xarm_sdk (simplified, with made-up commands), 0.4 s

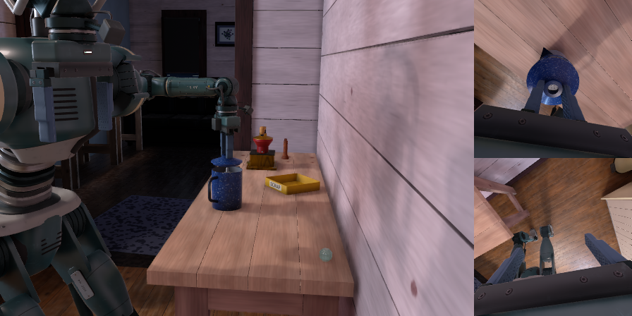R 331 -252 364, 0 0 -100, 0 -100 0, 110. L 234 523 176, 0 0 -100, 71 -71 0, 32. Base. Camera 790 -777 460, -36 91 -21, 93 37 1
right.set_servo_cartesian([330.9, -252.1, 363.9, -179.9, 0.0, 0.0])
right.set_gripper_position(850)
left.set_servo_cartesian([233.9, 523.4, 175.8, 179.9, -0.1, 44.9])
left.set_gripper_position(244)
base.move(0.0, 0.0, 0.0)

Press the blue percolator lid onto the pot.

right.set_servo_cartesian([331.1, -252.1, 364.4, -179.9, 0.0, 0.0])
left.set_servo_cartesian([234.1, 523.7, 171.5, 180.0, -0.2, 44.9])
left.set_gripper_position(3)
base.move(0.0, 0.1, 0.0)
